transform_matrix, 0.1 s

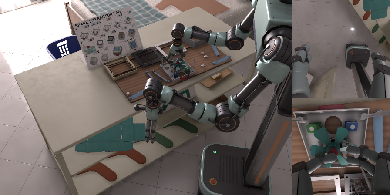R 488 -293 76, 2 0 -100, 77 64 1, 18, tips 0 -17 125, 12 18 131, -12 18 131. L 511 319 193, 0 0 -100, 0 -100 0, 126, tips 0 75 145, 12 -74 147, -12 -74 147. Base. Camera 354 1119 1214, 16 -68 -71, -98 -21 -2
right matrix: -0.644 0.765 0.017 0.488 0.765 0.644 0.002 -0.293 -0.009 0.014 -1.000 0.076; gripper: 0.018; thumb: 0.000 -0.017 0.125; index: 0.012 0.018 0.131; middle: -0.012 0.018 0.131
left matrix: 1.000 0.000 0.000 0.511 0.000 -1.000 -0.002 0.319 0.000 0.002 -1.000 0.193; gripper: 0.126; thumb: 0.000 0.075 0.145; index: 0.012 -0.074 0.147; middle: -0.012 -0.074 0.147
base: 0.000 0.000 0.000

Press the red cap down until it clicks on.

right matrix: -0.644 0.765 0.016 0.487 0.765 0.644 0.012 -0.292 0.000 0.020 -1.000 0.065; gripper: 0.024; thumb: 0.000 -0.024 0.134; index: 0.012 0.017 0.131
left matrix: 1.000 0.000 -0.003 0.512 0.000 -1.000 -0.001 0.318 -0.003 0.001 -1.000 0.193
